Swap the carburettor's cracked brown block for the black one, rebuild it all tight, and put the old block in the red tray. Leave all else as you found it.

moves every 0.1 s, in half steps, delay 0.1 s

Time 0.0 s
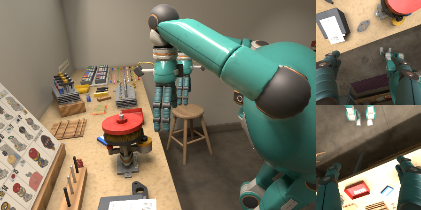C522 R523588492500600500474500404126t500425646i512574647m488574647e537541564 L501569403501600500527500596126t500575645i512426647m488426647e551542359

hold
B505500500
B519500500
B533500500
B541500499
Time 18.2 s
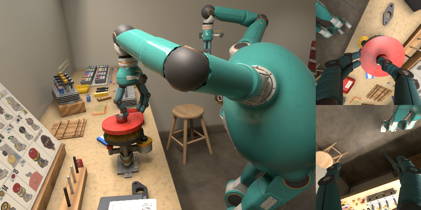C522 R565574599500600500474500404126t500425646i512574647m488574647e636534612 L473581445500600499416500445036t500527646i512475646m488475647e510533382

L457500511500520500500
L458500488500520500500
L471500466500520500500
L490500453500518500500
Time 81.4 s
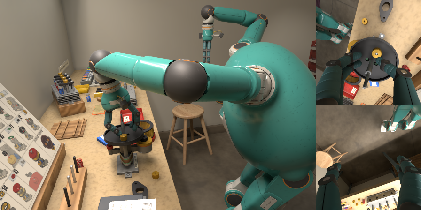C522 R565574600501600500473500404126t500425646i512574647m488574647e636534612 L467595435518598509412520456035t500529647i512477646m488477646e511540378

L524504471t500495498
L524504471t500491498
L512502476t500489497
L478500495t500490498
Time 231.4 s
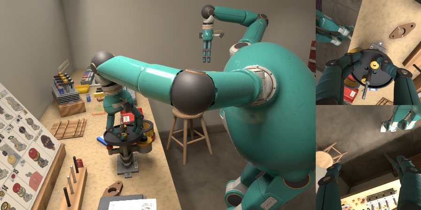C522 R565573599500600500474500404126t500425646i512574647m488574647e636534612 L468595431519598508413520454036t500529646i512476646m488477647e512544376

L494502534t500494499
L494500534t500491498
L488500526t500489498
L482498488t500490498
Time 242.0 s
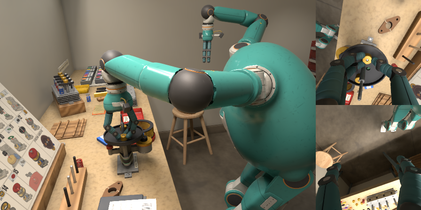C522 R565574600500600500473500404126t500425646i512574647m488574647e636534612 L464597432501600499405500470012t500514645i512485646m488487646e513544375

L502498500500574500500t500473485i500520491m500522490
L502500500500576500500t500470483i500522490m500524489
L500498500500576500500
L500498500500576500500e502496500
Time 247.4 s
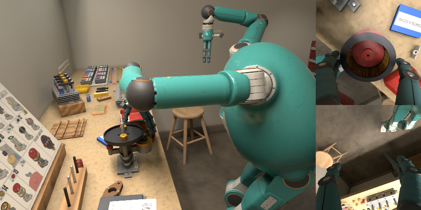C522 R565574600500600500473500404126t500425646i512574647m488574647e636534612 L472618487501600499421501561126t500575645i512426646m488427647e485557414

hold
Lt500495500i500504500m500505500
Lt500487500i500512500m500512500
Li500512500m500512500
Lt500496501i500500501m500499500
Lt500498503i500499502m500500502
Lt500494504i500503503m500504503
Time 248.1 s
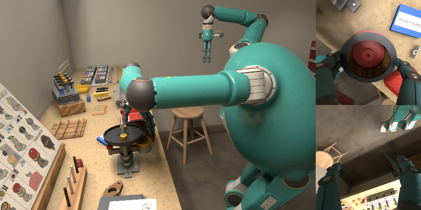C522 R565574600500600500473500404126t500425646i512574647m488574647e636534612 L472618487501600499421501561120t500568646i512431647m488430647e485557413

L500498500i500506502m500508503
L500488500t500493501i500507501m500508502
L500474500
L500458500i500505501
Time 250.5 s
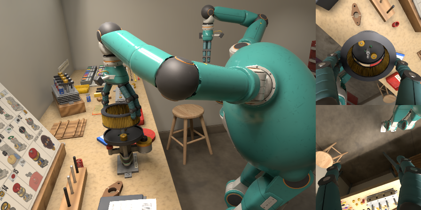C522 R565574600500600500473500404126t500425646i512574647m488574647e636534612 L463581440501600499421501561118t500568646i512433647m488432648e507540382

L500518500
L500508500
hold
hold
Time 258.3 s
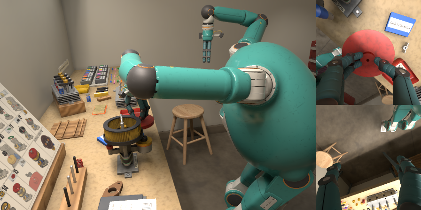C522 R565574600500600500473500404126t500425646i512574647m488574647e636534612 L471602486501600499421501561025t500521645i512480646m488478647e487546413

L495414474
L492414459
L489416441
L487426425e531468451
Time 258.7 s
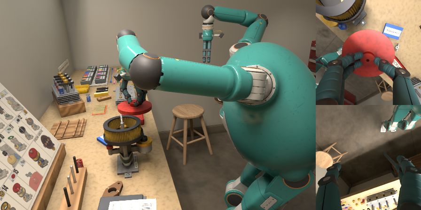C522 R565574600500600500473500404126t500425646i512574647m488574647e636534612 L470583477501600499421501561025t500521645i512480646m488478647e491539407

L484438415
L483450407
L481462402
L482476404
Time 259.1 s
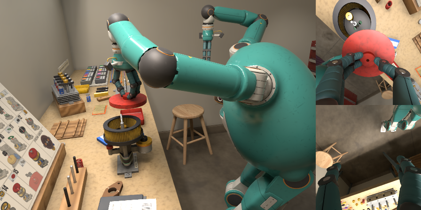C522 R565574600500600500473500404126t500425646i512574647m488574647e636534612 L466572457501600499421501561025t500521645i512480646m488478647e499536394

L483490409
L486502427
L489514449
L494520470
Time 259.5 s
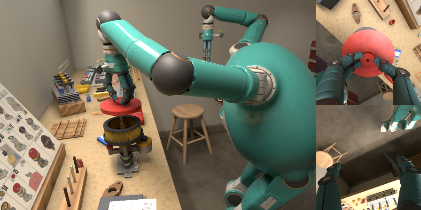C522 R565574600500600500473500404126t500425646i512574647m488574647e636534612 L463572441501600499421501561025t500521645i512480646m488478647e505538385

L497518488
L500512498
L500504502
L500500502
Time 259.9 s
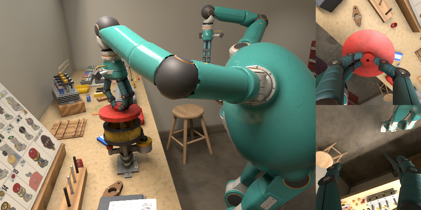C522 R565574600500600500473500404126t500425646i512574647m488574647e636534612 L463575440501600499421502561025t500521645i512480646m488478647e506538383

hold
hold
L500508500501502498500
L500518500502502493500
L500520500
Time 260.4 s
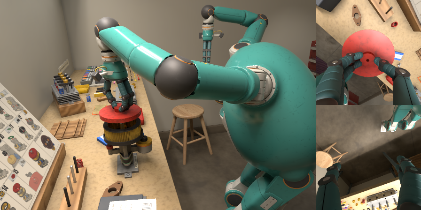C522 R565574600500600500473500404126t500425646i512574647m488574647e636534612 L463577440504600500421503562025t500521645i512480646m488478647e506539383

L500516500
L500508500
hold
hold
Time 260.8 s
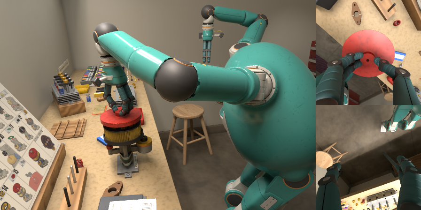C522 R565574600500600500473500404126t500425646i512574647m488574647e636534612 L463579440504600500421503562025t500521645i512480646m488478647e506540383

L500518500
L500534500e506502492
L500532498
L500520500
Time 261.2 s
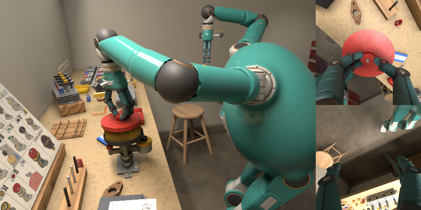C522 R565574600500600500473500404126t500425646i512574647m488574647e636534612 L463584440504600500422503562025t500521645i512480646m488478647e507540382

L500512500
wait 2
Lt500489496i500508497m500510497
Lt500499500i500501500m500501500
Lt500502500i500499500m500499500
L500498500t500502500i500497500m500497500
Lt500503500i500496500m500496500
L500496500t500508500i500491500m500492500
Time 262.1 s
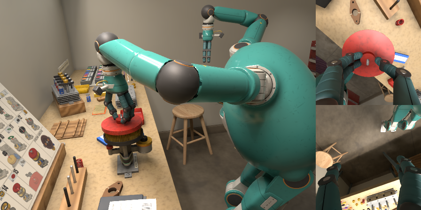C522 R565574600500600500473500404126t500425646i512574647m488574647e636534612 L463585440504600500421503562030t500524645i512478646m488476647e507541382

L500482500t500509500i500490500m500492499
L500470500
L500476500i500496500
Lm500499500
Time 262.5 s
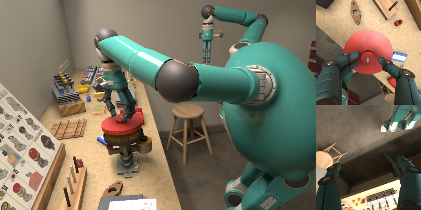C522 R565574600500600500473500404126t500425646i512574647m488574647e636534612 L463581440504600500421503562047t500533645i512468646m488468646e506540383

hold
hold
L500482500t500495500i500505500m500505500
L500464506
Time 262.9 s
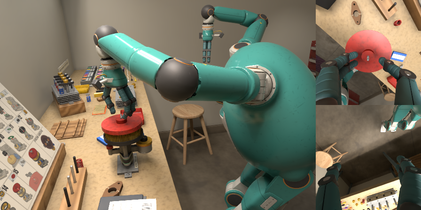C522 R565574600500600500473500404126t500425646i512574647m488574647e636534612 L463579440504600500421503562047t500533645i512469646m488468647e506539383

L492464527t500495500m500505500
L484478550498498500500t500495500i500505500m500505500
L474496575i500502500m500502500
L469512597t500490497i500507498m500507498
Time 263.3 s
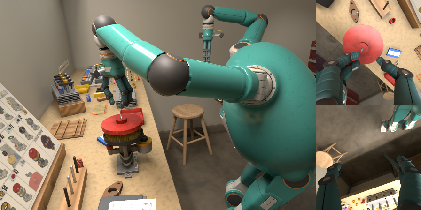C522 R565574600500600500473500404126t500425646i512574647m488574647e636534612 L459574450504600499421503561035t500526645i512474646m488474646e499538392

L466526608500500502500t500497500i500502500m500502500
L464534608501498504500t500501500i500501500e456506588
L465542606e463510588
L465548606i500499501e468516591
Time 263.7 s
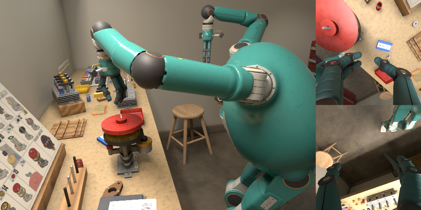C522 R565574600500600500473500404126t500425646i512574647m488574647e636534612 L452581473503600499420503560031t500524645i512476646m488476646e489540412

L467556604500500502500
L468560599
L470572592500498502500
L472578584501498504500
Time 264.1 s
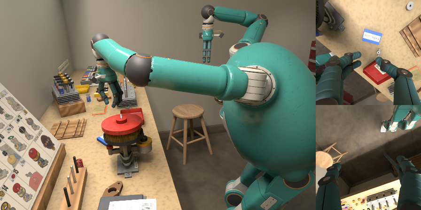C522 R565574600500600500473500404126t500425646i512574647m488574647e636534612 L445595495502600499420502560033t500525645i512476647m488476646e484546433

L478586566
L485586545
L491574523
L496556507
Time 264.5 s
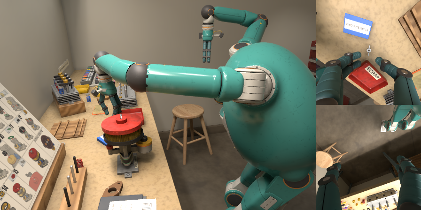C522 R565574600500600500473500404126t500425646i512574647m488574647e636534612 L441613506501600499420501560033t500525645i512476647m488476646e483555444

L500536500
L500520500
hold
L500502500
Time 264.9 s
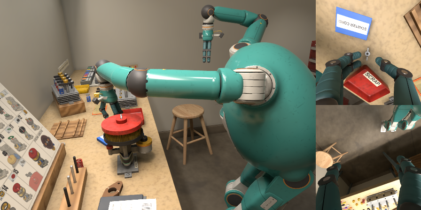C522 R565574600500600500473500404126t500425646i512574647m488574647e636534612 L441618506500600499420501560033t500525645i512476647m488476646e482558444

hold
hold
L500516500500504500500
L500534502500510500500
L502542501
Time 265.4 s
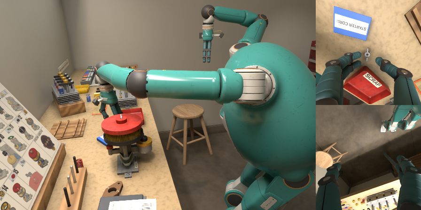C522 R565574600500600500473500404126t500425646i512574647m488574647e636534612 L441622506500600499422501563033t500525645i512476647m488476646e482560444

L500536500
L500526500
L500516500
L500508500
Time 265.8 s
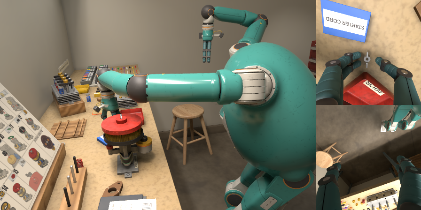C522 R565574600500600500473500404126t500425646i512574647m488574647e636534612 L441628506500600499423501563033t500525645i512476647m488476646e482563444

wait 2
Lt500497500i500505499m500504500
Lt500496500i500506499m500505500
Li500505500
Lt500496500i500504500m500505500
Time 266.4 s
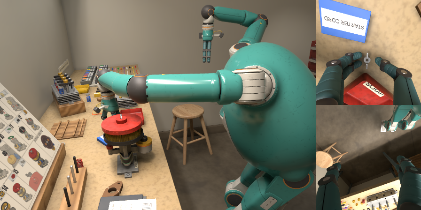C522 R565574600500600500473500404126t500425646i512574647m488574647e636534612 L441628506500600499423501563026t500523645i512480646m488479646e482563444

Lt500496500i500504500m500505500
Li500505500
Lt500496500i500504500m500505500
Lt500496500i500504500m500505500
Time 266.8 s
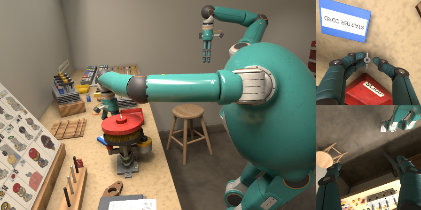C522 R565574600500600500473500404126t500425646i512574647m488574647e636534612 L441628506500600499423501563017t500518645i512484646m488484646e482563444

Li500505500m500505500
Lt500496500m500505500
Lt500496500i500505500m500505500
Lt500501500i500505500m500505500
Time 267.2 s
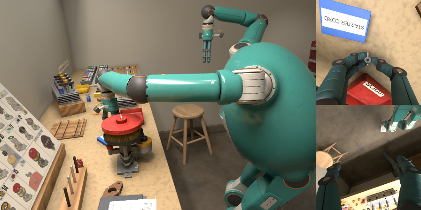C522 R565574600500600500473500404126t500425646i512574647m488574647e636534612 L441628506500600499423501563009t500515645i512488647m488489647e482563444

Lt500498499i500502499m500502499
Lt500492496i500506497m500506497
Lt500485494i500508496m500508496
Lt500485494i500509496m500509496
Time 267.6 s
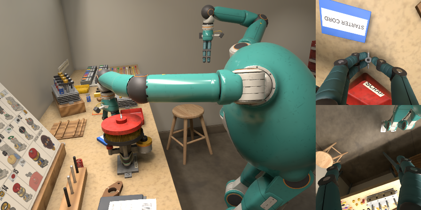C522 R565574600500600500473500404126t500425646i512574647m488574647e636534612 L441628506500600499423501563006t500514645i512490646m488491646e482563444

Li500510495
Li500511495m500510495
L500498500
L500488500
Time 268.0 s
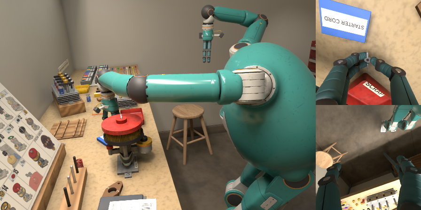C522 R565574600500600500473500404126t500425646i512574647m488574647e636534612 L441628506500600499423501563005t500513644i512490646m488491646e482563444

L500472500
L500456500
L501442498
L501430498
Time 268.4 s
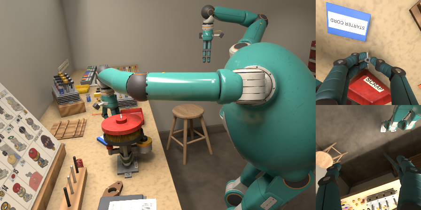C522 R565574600500600500473500404126t500425646i512574647m488574647e636534612 L441621506500600499423501563005t500513645i512490646m488492646e482558443

L506422490
L512416474
L519414454
L527418437500502500500
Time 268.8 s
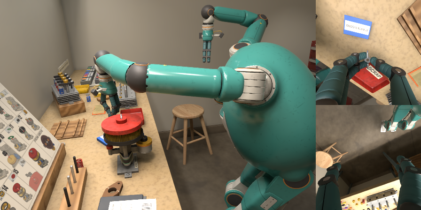C522 R565574600500600500473500404126t500425646i512574647m488574647e636534612 L443603502500600499423500563005t500513645i512490646m488492646e483549437

L533424426
L535432419
L538438414
L539444411
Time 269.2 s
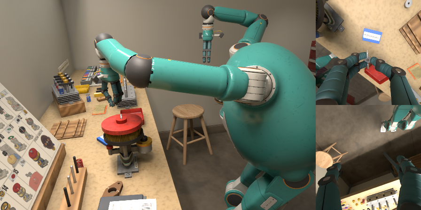C522 R565574600500600500473500404126t500425646i512574647m488574647e636534612 L450587485500600500423500564005t500513645i512490646m488492646e487542418

L541448409e532474415
L542454405e540474415
L542462405
L540474407i500512495m500509496
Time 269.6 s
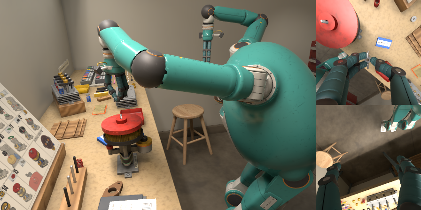C522 R565574600500600500473500404126t500425646i512574647m488574647e636534612 L459576465500600500423500564005t500513645i512490646m488492646e495537399

L536480416
L528494433
L521506453
L512512474
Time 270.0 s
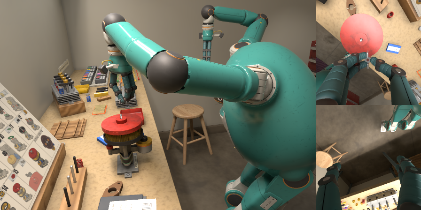C522 R565574600500600500473500404126t500425646i512574647m488574647e636534612 L466573448500600500423500564005t500513645i512490646m488492646e504537386

L503514489
hold
L500502500
hold
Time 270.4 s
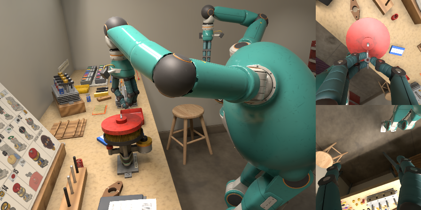C522 R565574600500600500473500404126t500425646i512574647m488574647e636534612 L467576446501600500423501564005t500513645i512490646m488492646e505538385

hold
L491502490498504499500
L482502480496508499500
L479506476495508497500
L482508478497508497500
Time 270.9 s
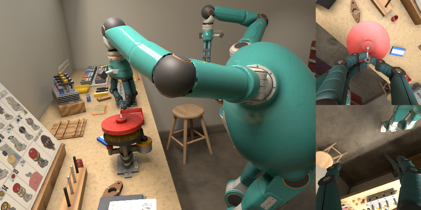C522 R565574600500600500473500404126t500425646i512574647m488574647e636534612 L465576443501600498425503566005t500513645i512490646m488492646e505538385

L490512486498506499500
L496514493
L498514499
L500512500
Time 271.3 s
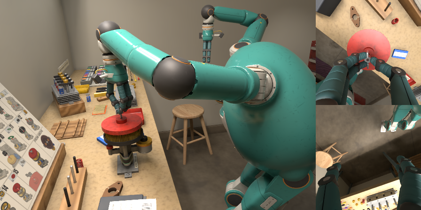C522 R565574600500600500473500404126t500425646i512574647m488574647e636534612 L463579440503600496428505569005t500513645i512490646m488492646e505539384

hold
L500502500
hold
hold
L500506500
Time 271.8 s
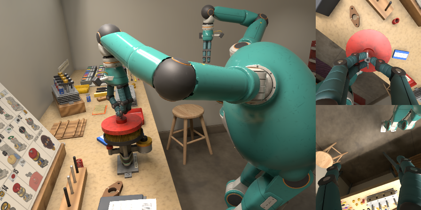C522 R565574600500600500473500404126t500425646i512574647m488574647e636534612 L463580440503600496428505569005t500513645i512490646m488492646e505540384

L500514500500506500500m500508497
L500512500500536500500
L500504500500566500500
L502502500500580500500e502498500
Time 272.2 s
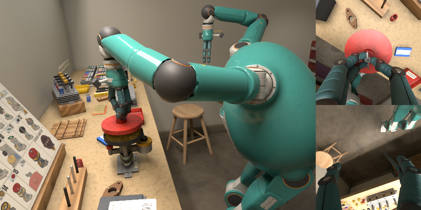C522 R565574600500600500473500404126t500425646i512574647m488574647e636534612 L463582440502600496447504585005t500513644i512490646m488492646e505541384

L502502500500584498500
L502502500500586500500
L500502498500580500500
L500502498500550500500
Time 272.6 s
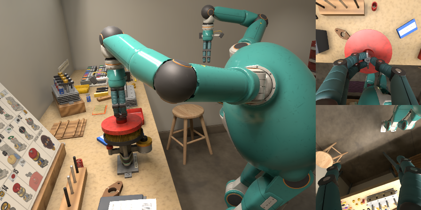C522 R565574600500600500473500404126t500425646i512574647m488574647e636534612 L464582440500600496506504600005t500513645i512490646m488492646e506541383

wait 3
Lt500493498i500506498m500504499
Lt500499500i500501500m500501500
Lt500501500i500498500m500498500
Lt500502500i500497500m500497500
Lt500503500i500496500m500496500
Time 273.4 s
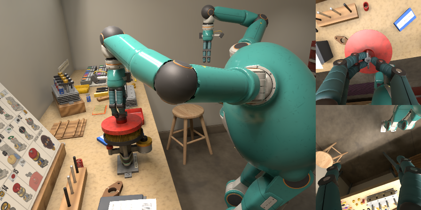C522 R565574600500600500473500404126t500425646i512574647m488574647e636534612 L464582440499600496513504599009t500515645i512488646m488491646e506541383

Lt500508500i500490500m500488500
Lt500514500i500488500m500484500
Lt500510500m500487500
Lt500505500i500494500
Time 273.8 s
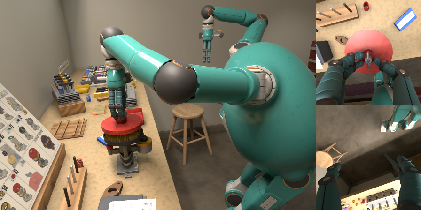C522 R565574600500600500473500404126t500425646i512574647m488574647e636534612 L464582440499600495513505599032t500526645i512478646m488477646e506541383

Li500497500
hold
hold
L518494483504484499500
L532488463508468498500
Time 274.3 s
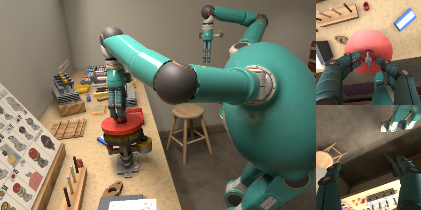C522 R565574600500600500473500404126t500425646i512574647m488574647e636534612 L465582439500600496509504600035t500527645i512475646m488474646e507541381

L523490453506472499500
L503498456502482500500
L479502466500488500500
L463502478500488500500t500496499
